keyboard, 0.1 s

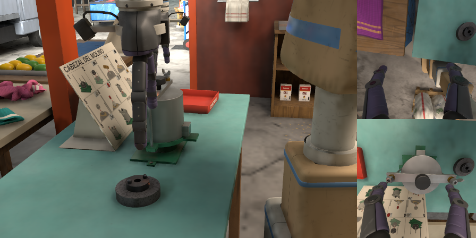R -59 257 1129, 0 100 -1, -22 -1 -98, 126, tips 0 -73 146, 0 74 147. L -51 193 518, 0 100 0, 4 0 100, 126, tips 0 75 146, 0 -74 147. Base. Camera 522, -1 36 93, 100 3 0

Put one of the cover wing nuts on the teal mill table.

R> w4 q6 x18 index 0 -1 0
